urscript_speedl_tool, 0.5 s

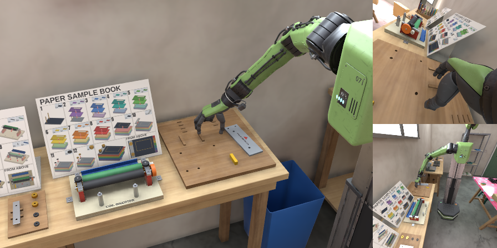R 83 982 1324, -6 100 -3, -100 -6 2, 71, tips 15 4 124, 23 90 126, 7 90 125, -10 40 66. Base. Camera 1052, -1 58 81, 100 1 0

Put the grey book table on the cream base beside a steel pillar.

speedl(in_tool([0.003, -0.170, -0.100, 0.17, 0.40, -0.86]), a=5)
rq_move(67)
set_thumb([0.000, 0.000, 0.000])
set_index([0.000, 0.000, 0.000])
set_middle([0.000, 0.000, 0.000])
set_ring([0.000, 0.000, 0.000])
set_base([0.000, 0.000, 0.000])
